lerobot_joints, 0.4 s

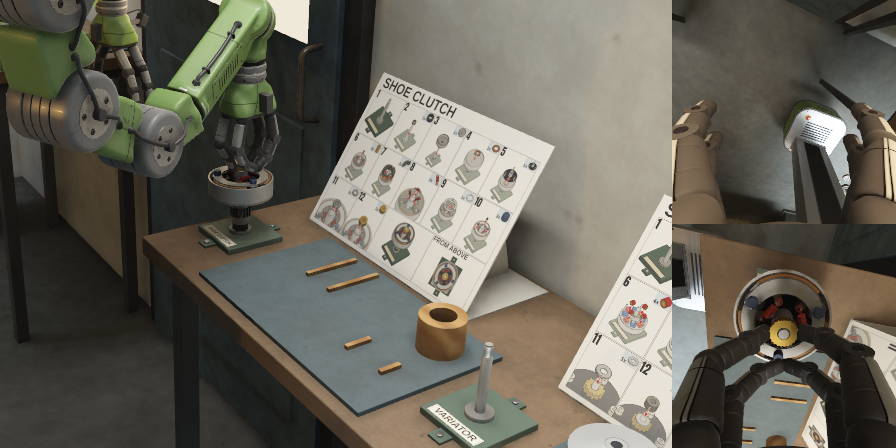R joints -28 14 33 73 104 165 120, 503 27 146, 2 0 -100, 98 21 2, 22, tips 19 -19 147, 18 19 147, -18 6 142, -18 -6 142. L joints 34 -10 74 50 64 -153 140, 441 439 168, 0 0 -100, 34 -94 0, 126, tips 18 74 147, 18 -74 147, -18 -74 147, -18 74 147. Torso joints 795. Base. Camera -272 -1279 762, 54 73 -43, 82 -57 5
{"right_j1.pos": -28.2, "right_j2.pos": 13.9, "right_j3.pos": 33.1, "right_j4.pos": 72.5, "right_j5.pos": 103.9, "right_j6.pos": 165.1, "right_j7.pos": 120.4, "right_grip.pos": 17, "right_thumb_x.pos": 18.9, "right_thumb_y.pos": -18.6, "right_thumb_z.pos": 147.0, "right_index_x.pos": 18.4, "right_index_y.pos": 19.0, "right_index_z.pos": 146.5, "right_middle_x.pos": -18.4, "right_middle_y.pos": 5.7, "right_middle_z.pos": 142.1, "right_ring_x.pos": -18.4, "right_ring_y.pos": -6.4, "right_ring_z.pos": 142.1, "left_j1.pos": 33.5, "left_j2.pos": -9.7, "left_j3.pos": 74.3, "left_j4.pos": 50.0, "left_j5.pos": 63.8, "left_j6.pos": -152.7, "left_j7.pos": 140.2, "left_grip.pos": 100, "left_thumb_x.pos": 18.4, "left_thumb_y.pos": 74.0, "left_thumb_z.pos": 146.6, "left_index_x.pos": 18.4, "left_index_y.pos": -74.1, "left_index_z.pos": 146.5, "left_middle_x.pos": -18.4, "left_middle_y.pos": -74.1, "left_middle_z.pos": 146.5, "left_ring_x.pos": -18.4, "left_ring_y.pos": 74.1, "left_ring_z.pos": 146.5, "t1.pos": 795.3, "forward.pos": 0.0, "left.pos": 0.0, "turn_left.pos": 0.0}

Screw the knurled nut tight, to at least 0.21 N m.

{"right_j1.pos": -28.5, "right_j2.pos": 11.1, "right_j3.pos": 38.1, "right_j4.pos": 69.6, "right_j5.pos": 105.5, "right_j6.pos": 163.0, "right_j7.pos": 137.6, "right_grip.pos": 20, "right_thumb_x.pos": 18.9, "right_thumb_y.pos": -19.7, "right_thumb_z.pos": 147.0, "right_index_x.pos": 18.4, "right_index_y.pos": 20.6, "right_index_z.pos": 146.6, "right_middle_x.pos": -18.4, "right_middle_y.pos": 6.7, "right_middle_z.pos": 142.2, "right_ring_x.pos": -18.4, "right_ring_y.pos": -8.6, "right_ring_z.pos": 142.3, "left_j1.pos": 33.5, "left_j2.pos": -9.6, "left_j3.pos": 74.2, "left_j4.pos": 50.0, "left_j5.pos": 63.8, "left_j6.pos": -152.6, "left_j7.pos": 140.1, "left_grip.pos": 100, "left_thumb_x.pos": 18.4, "left_thumb_y.pos": 74.0, "left_thumb_z.pos": 146.6, "left_index_x.pos": 18.4, "left_index_y.pos": -74.1, "left_index_z.pos": 146.5, "left_middle_x.pos": -18.4, "left_middle_y.pos": -74.1, "left_middle_z.pos": 146.5, "left_ring_x.pos": -18.4, "left_ring_y.pos": 74.1, "left_ring_z.pos": 146.5, "t1.pos": 795.3, "forward.pos": 0.0, "left.pos": 0.0, "turn_left.pos": 0.0}
